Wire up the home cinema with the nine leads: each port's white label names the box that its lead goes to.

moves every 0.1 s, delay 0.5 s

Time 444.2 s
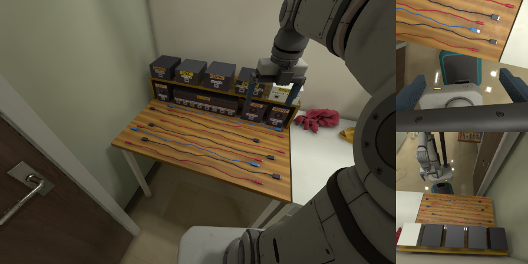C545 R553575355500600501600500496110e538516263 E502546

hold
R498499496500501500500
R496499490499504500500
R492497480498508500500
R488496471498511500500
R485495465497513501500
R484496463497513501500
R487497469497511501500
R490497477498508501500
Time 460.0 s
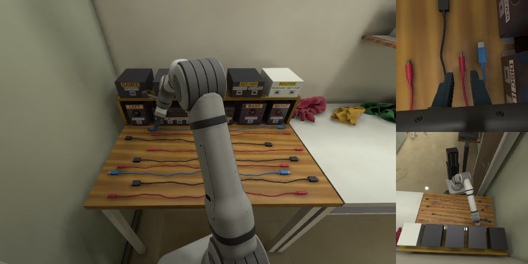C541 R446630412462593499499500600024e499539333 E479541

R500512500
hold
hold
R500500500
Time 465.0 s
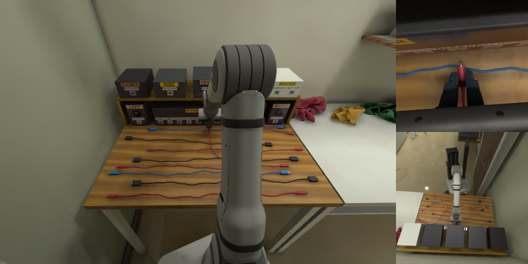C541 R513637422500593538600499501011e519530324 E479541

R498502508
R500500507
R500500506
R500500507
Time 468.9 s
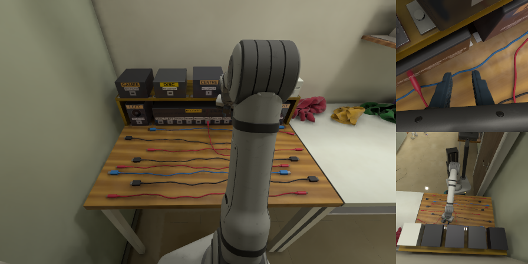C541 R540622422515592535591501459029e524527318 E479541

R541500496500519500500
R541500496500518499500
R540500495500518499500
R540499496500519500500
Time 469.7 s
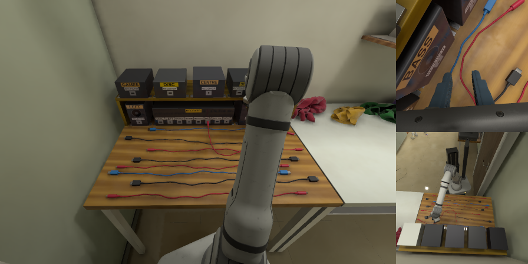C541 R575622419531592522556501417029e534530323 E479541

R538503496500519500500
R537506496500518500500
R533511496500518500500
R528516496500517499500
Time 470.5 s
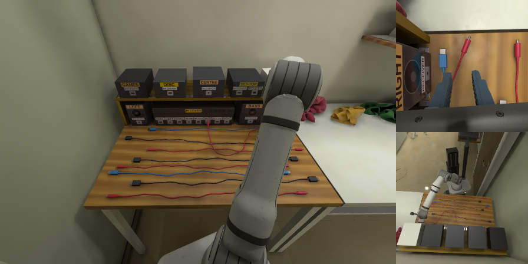C541 R608623415538593503504501400029e548540333 E479541

hold
R500500500
R501501500
R503505499500501500500
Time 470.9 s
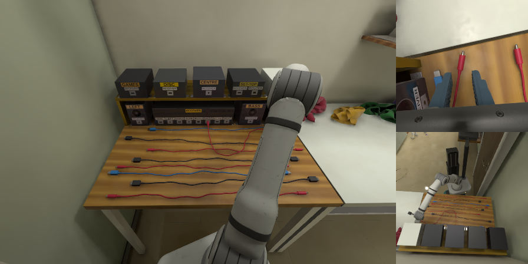C541 R616629414537593496487501401029e553546338 E479541

R507510499
R510516499500502500500
R511519499500502500500
R508519499500502500500
R505517499
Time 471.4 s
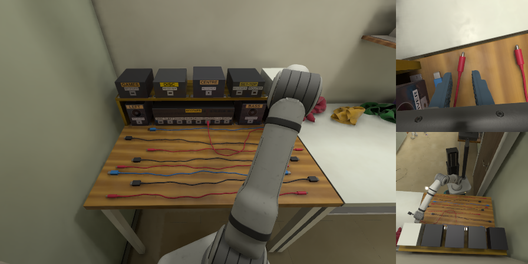C541 R616630414538593496487501401029e554546338 E479541

R502514499
R501512500
hold
R500502500
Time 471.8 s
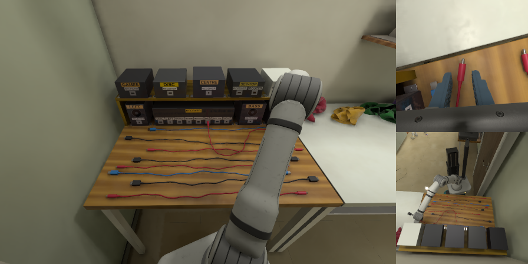C541 R620637413537593495484501401029e557549340 E479541

hold
R500500500500500500471
hold
hold
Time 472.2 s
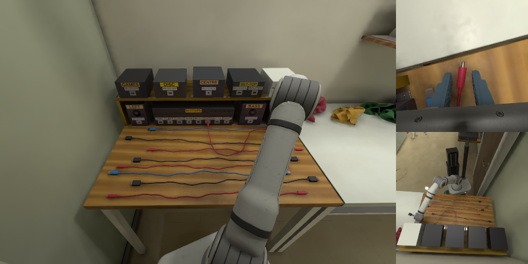C541 R621643413537593494483501401029e558552342 E479541

hold
hold
hold
hold
hold
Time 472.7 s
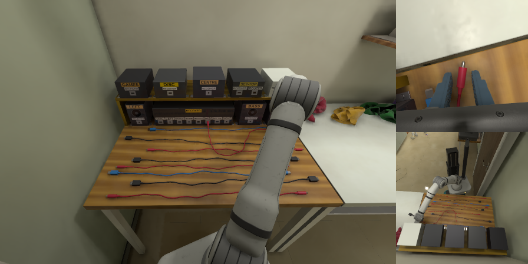C541 R621643414537593494483501401024e558552342 E479541

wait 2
R499490500500498500500
R498479499500494500500
R496465499500490500500
R494460499500487500500
R490465500500484500500
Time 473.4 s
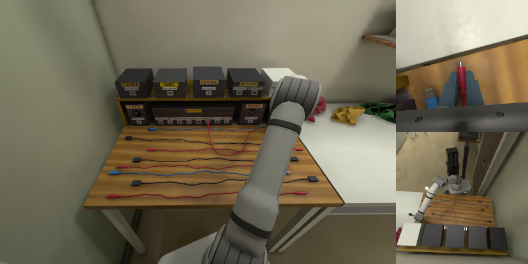C541 R621643414537593494483501401011e558552342 E479541

R485477500500482500500
R481489501500481500500
R479497501500480500500
R479500501500480500500
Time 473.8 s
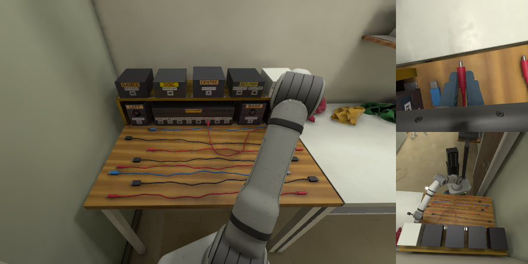C541 R620632413538593498494501400011e556548339 E479541

R478501501500481500500
R478501501500481501500
R478501501500481501500
R478501501500481500500
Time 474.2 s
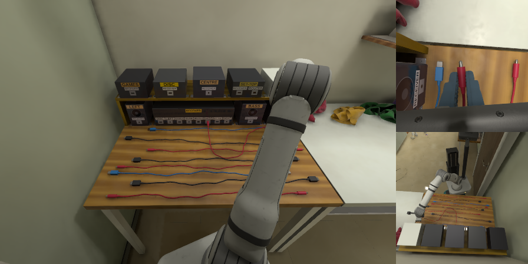C541 R613624413537592509521501402011e551540332 E479541

R477501501500481500500
R477501501500481500500
R478501500500481500500
R478501500500480500500
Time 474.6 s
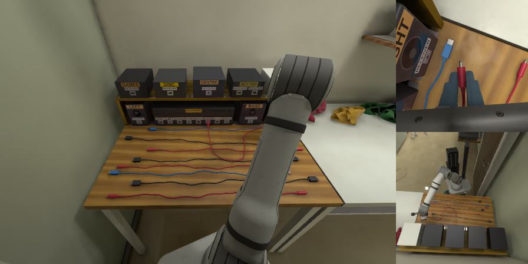C541 R604625414533592519548501412011e547535327 E479541

R478500500500480501500
R477501500500481501500
R477501500500481500500
R477501501500481500500
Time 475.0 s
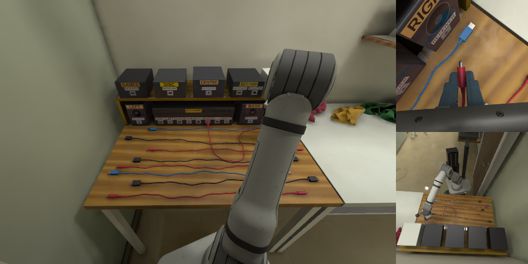C541 R594625414527592527571500429011e543532323 E479541

R477502501500481500500
R479504502500481500500
R482508505500482500500
R486515510500483500500
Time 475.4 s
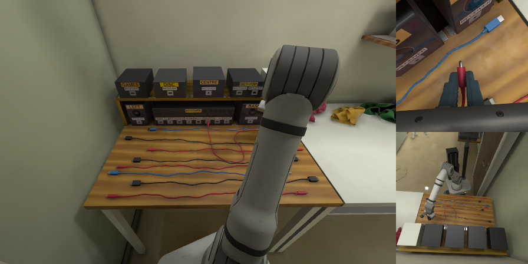C541 R585626414518592534588500452011e541530319 E479541

R490521515500485500500
R495522516500488500500
R498519514500492500500
R500510508500496500500
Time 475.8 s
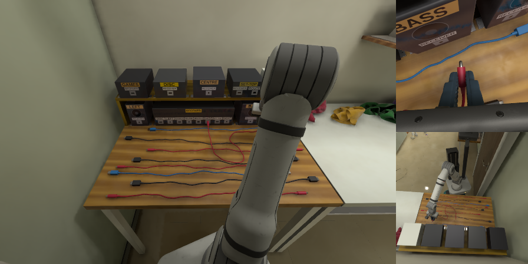C541 R575627415509592538598500478011e539528318 E479541

R500503502
hold
hold
R500501504
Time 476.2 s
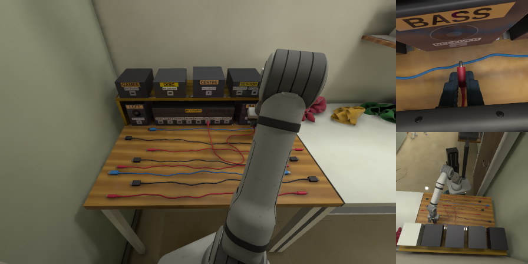C541 R572635421501592538600499498011e541532324 E479541

R500501508
R499501509
R500500507
R500499507
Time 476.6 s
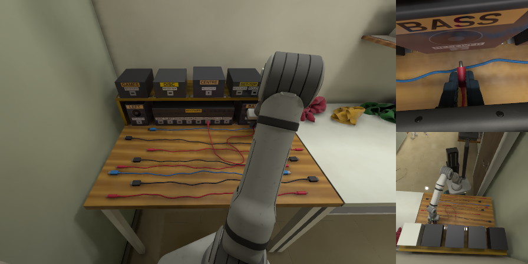C541 R572637422500592538600499500011e542534327 E479541

R500499507
R500500507
R500500508
R500500510501499500500
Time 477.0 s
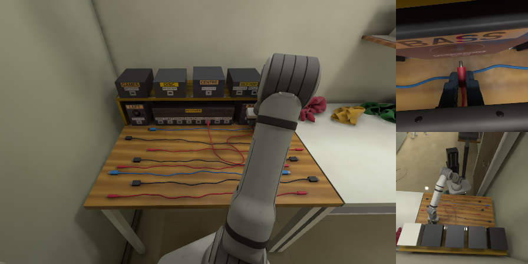C541 R571638425500592538600499500011e542535329 E479541

R500500511
R500500510501500500500
hold
R500500505
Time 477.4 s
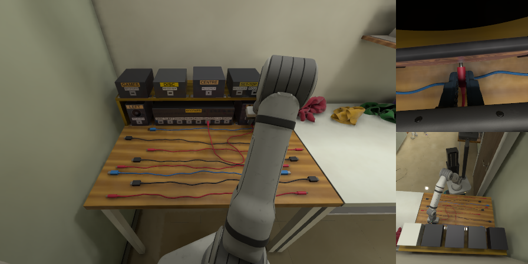C541 R572637428500593538600500500011e543537331 E479541

R500499502
R500499499
R500499497
hold
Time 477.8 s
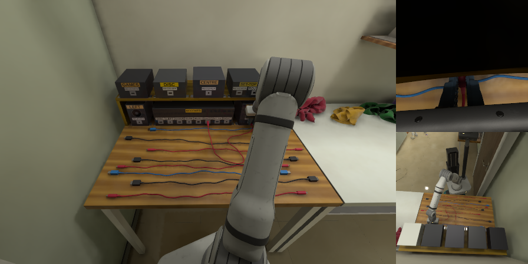C541 R572637430500593536600500501011e543538333 E479541

hold
R500499500
R500499502500500500513
hold
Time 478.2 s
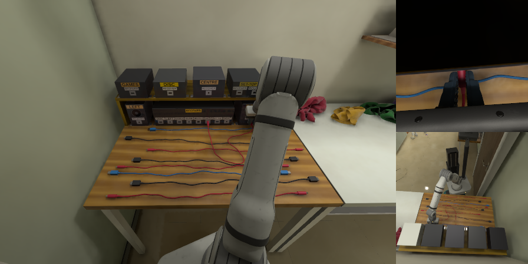C541 R572637429500592538600499501011e543537332 E479541

hold
hold
hold
hold
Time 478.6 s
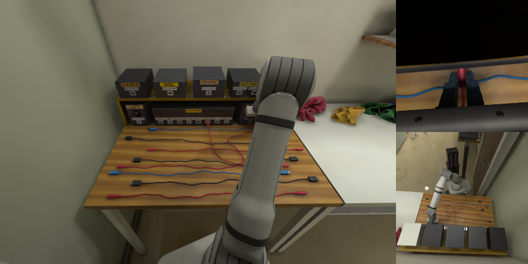C541 R572638429500592538600500501011e543537332 E479541

R500491497
R499481494
R496470490500498500500
R490466489500496500500
R474471490500492500500
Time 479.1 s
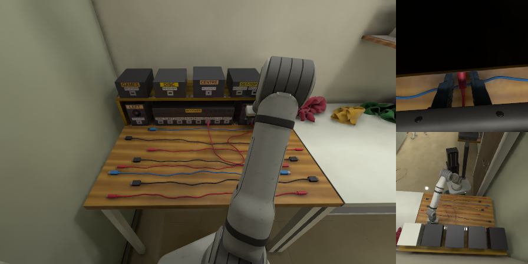C541 R572637430500592539600499501024e543537332 E479541

R458482492499487500540
R448493495499483500540
R445498497500481500540
R444500497500481500540
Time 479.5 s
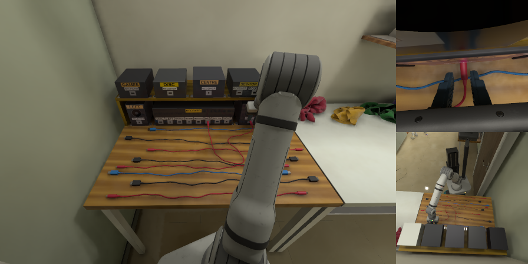C541 R570628427500592539600499503024e541534327 E479541

R444500497500481501500
R444499496500481501500
R444499496500482501500
R444500496500482500500
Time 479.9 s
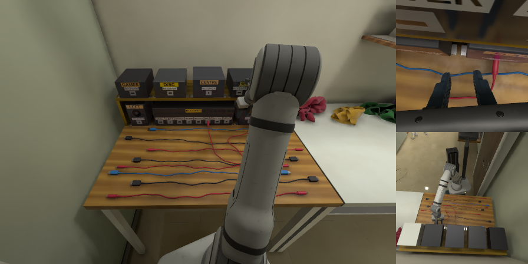C541 R552622424492592537597499523037e535529321 E479541

R444500496500481500500
R444500496500481500500
R445500496500481501500
R445500496500481501500
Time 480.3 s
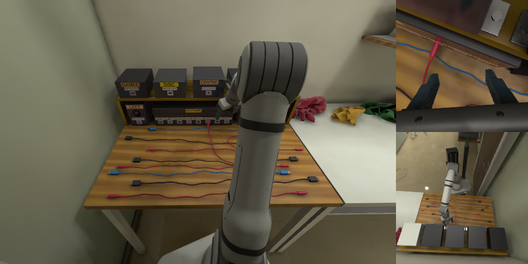C541 R528622422482592534587499549073e528528320 E479541

R445499496500481500500
R444499496500482500500
R445500496499482501500
R445501496499481501500
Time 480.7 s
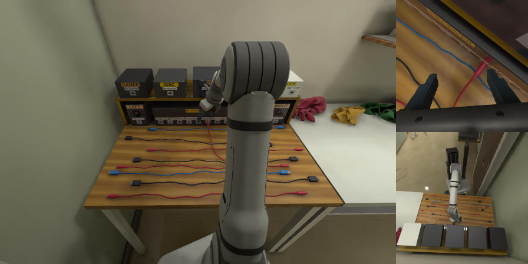C541 R504622421474593528571499571073e522528320 E479541

R445500496500481500500
R447502496500482500500
R450505496500482501500
R456511496500482501500
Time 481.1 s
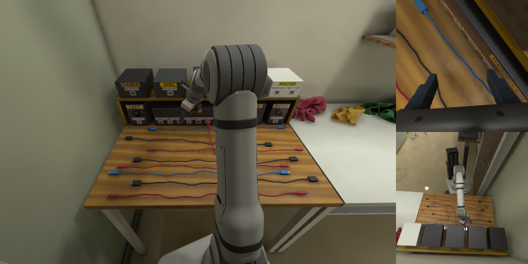C541 R480622419468593519549499587073e514530323 E479541

R463515496500483500500
R474516497500487500500
R485514498500491501500
R494507499
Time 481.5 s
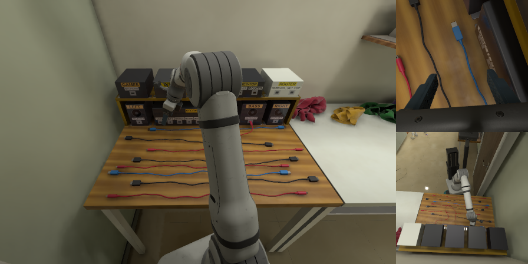C541 R457622417464593509523499597073e506534329 E479541

hold
R500500500500500500500
hold
R499501500
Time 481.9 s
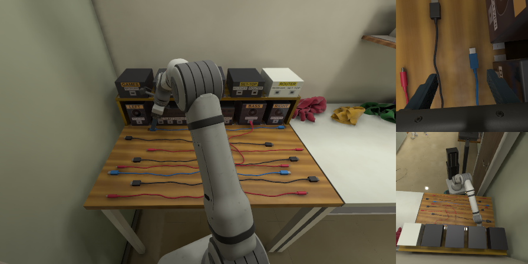C541 R443629416463593501501499600073e498540335 E479541

R496507501
R492516502
R491523502
R492523501
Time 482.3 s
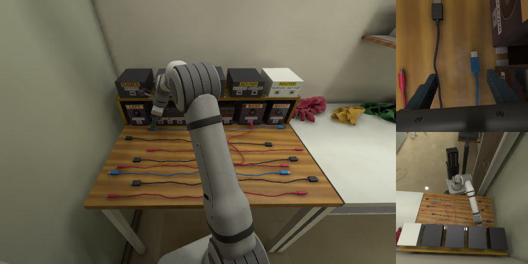C541 R442630416462593500498499600073e497541336 E479541

R495521500
R498516500
R500509500
R501503500
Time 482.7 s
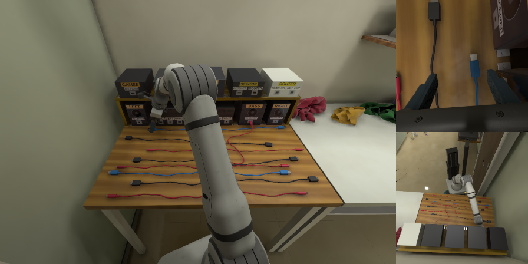C541 R440635416463593500498500600073e496543337 E479541

hold
R501499500501500500460
R500499500501499500460
R500499500500499500460
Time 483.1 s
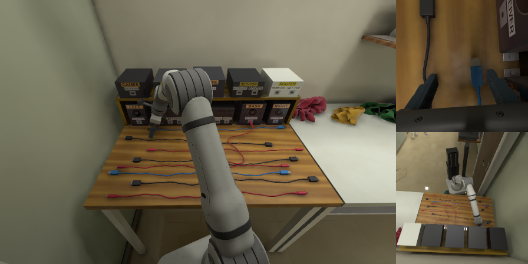C541 R438643416462593500498500600073e493547340 E479541

R500500500500500500460
R500500500500501500460
R500499500500500500460
R500499500500500500460
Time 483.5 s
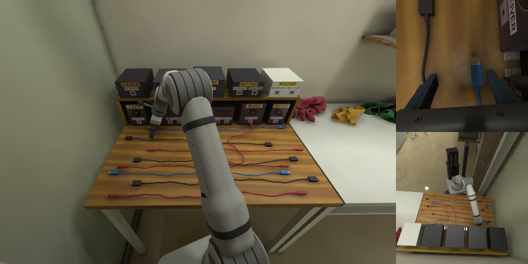C541 R438643416462593501498499600072e493547341 E479541

hold
hold
hold
R500500500
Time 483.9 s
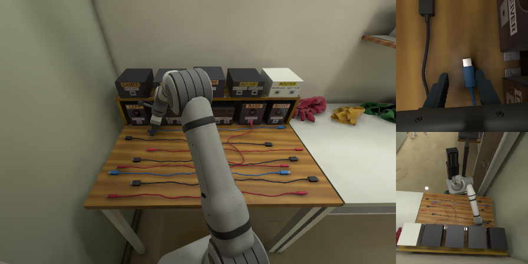C541 R438643417462593500498499600036e493547341 E479541

hold
hold
R502491499500503500500
R504480497500507500500
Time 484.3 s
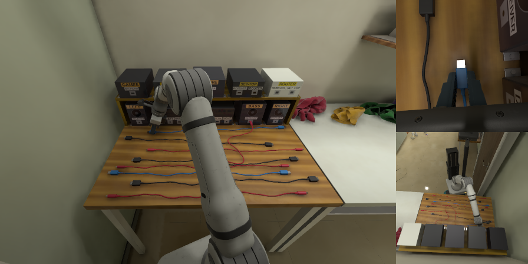C541 R438643417462593500498499600015e493547341 E479541

R507468495500512500500
R508462494500515500500
R510464495500517500500
R512472496500518500500
R513482498499519500500
R514489499500519500500
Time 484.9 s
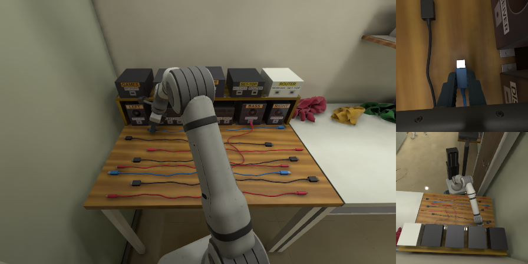C541 R439637416462593503505499600015e494544338 E479541

R515492499500519500500
R516494499500519500500
R517495499500519500500
R518496499500519500500
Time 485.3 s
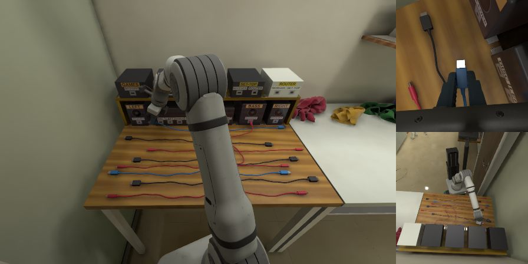C541 R444624414464592513531499595015e499536329 E479541

R521497499500519500500
R524498499500520500500
R528500499500520499500
R532501499500519499500
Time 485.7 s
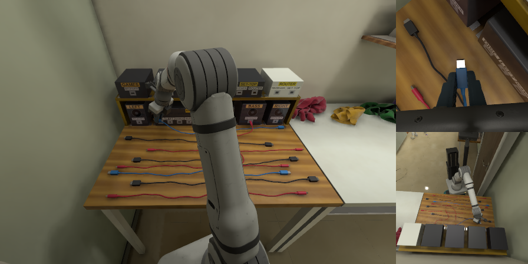C541 R450621414469592522556500583015e502531323 E479541

R536504499500519500500
R539505499500519500500
R544507499500519500500
R547509499500519500500
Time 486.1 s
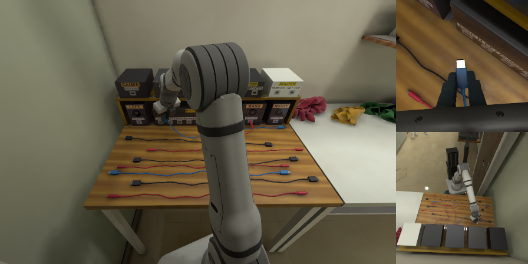C541 R460620413476592530578500563015e505528317 E479541

R547511500500519499500
R544514503500519499500
R535521509500516500500
R524527515500512500500
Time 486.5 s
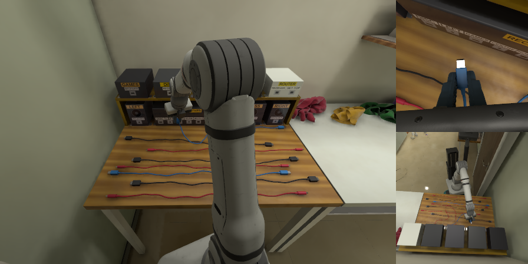C541 R476621413485592536592500539015e509526314 E479541

R512526517500508499500
R504520514500504499500
R501510508
R500503503
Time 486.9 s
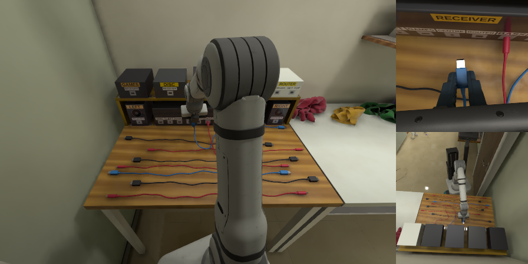C541 R495627414495592539599500512015e514525313 E479541

hold
hold
hold
hold
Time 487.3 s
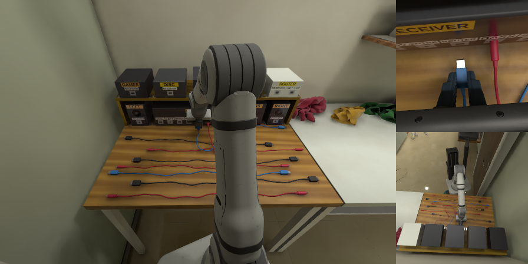C541 R500637420500592538600500502015e513529322 E479541

R500500503
R500501508500501501500
R500501511
R500500512
R500500510
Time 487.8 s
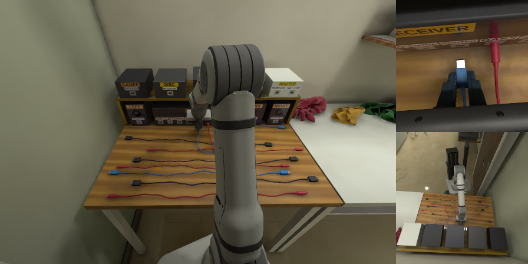C541 R500637420500592539600500502015e513530323 E479541

R500500508
R500499508
R500499510
R500500513
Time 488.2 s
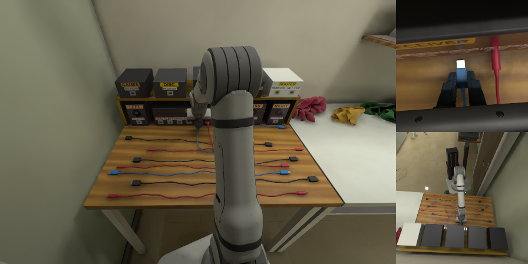C541 R499637424499592539600501501015e513531325 E479541

R500500513
R500500512
hold
R500500506
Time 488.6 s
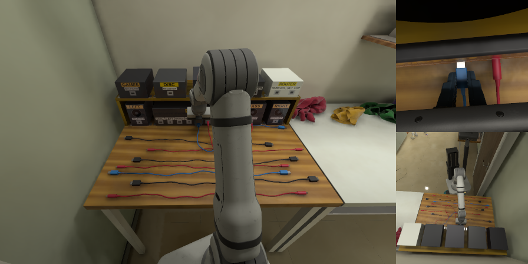C541 R499637427499593538600500501015e513533328 E479541

R500500502
R500500500
R500499498
hold
